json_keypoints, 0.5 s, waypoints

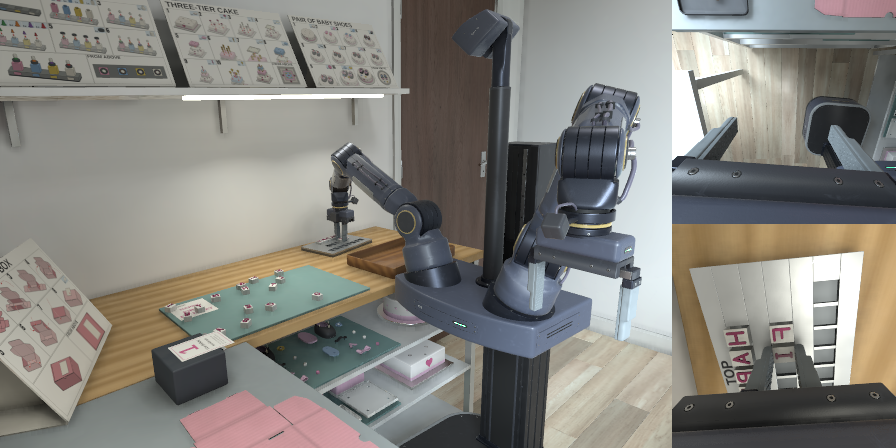R -42 -745 833, 0 0 -100, -24 97 0, 25. L 421 462 1052, 0 0 -100, 0 -100 0, 110. Base. Camera 1032 763 1339, -56 -80 -23, -81 58 -4
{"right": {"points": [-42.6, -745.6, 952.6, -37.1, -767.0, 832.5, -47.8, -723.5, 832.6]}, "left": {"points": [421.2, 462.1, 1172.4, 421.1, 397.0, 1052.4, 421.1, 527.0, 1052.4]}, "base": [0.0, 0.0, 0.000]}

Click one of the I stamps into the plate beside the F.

{"right": {"points": [-42.4, -746.1, 954.6, -35.6, -772.8, 834.5, -48.9, -718.6, 834.7]}, "left": {"points": [421.4, 462.4, 1172.1, 421.1, 397.1, 1052.2, 421.1, 527.1, 1052.0]}, "base": [-0.2, 0.0, 0.000]}
